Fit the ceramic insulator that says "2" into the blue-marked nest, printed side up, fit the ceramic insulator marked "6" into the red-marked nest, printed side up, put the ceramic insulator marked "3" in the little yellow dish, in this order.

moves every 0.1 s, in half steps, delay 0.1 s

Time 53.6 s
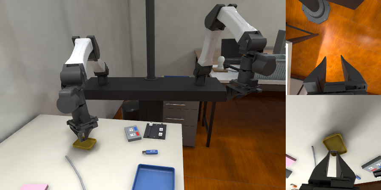C524 R439607391513599490572498569020 L602587434501600500596499529045

R498536512508500501500
R496524505
R498526508504500501500
R498522508
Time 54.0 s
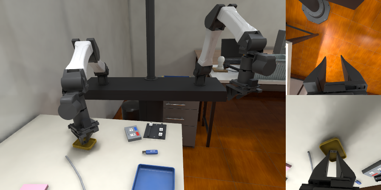C524 R439611393513599493572496569020 L602587434501600500596499529045

hold
hold
R497514503504500499510
R499514504504500501507
R499512502502500501500
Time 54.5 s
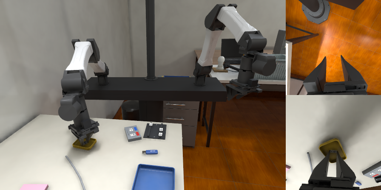C524 R439612393513599494572495569028 L602587434501600500596499529045

hold
R501504503500500500500
R501486498496500501500
R496468492494500500500
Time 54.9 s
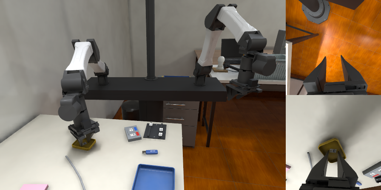C524 R439611392513599492572496569027 L602587434501600500596499529045

R497456491492500499500
R502438488489500501518
R504428495491500503500
R499428508496500505500
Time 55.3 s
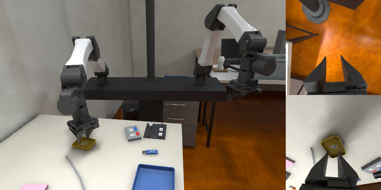C524 R439604392512599489572499569045 L602587434501600500596499529045

R500432527502500507500
R499438542508500509500
R498444552511502510500
R496452558515502511500
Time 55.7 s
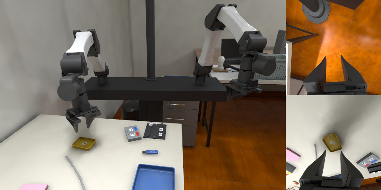C524 R439595395509599489572501569045 L602587434501600500596499529045

R494452563515500511500
R494454559513500511500
R494460551512500508500
R497474537
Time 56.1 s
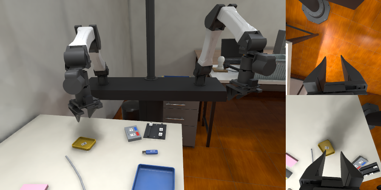C524 R437587405502600498572500569045 L602587434501600500596499529045

R499482523505500504500
hold
hold
hold
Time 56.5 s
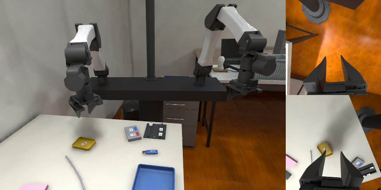C524 R437587409501600502572498569045 L602587434501600500596499529045

hold
hold
hold
R502482494
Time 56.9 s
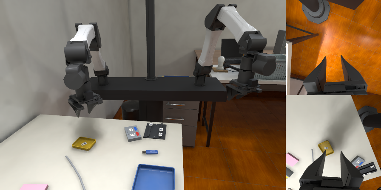C524 R437587409501600502572498569045 L602587434501600500596499529045

hold
hold
hold
hold
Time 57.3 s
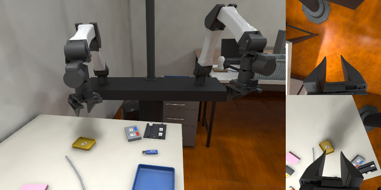C524 R437586408501600501572499569045 L602587434501600500596499529045

hold
hold
hold
hold
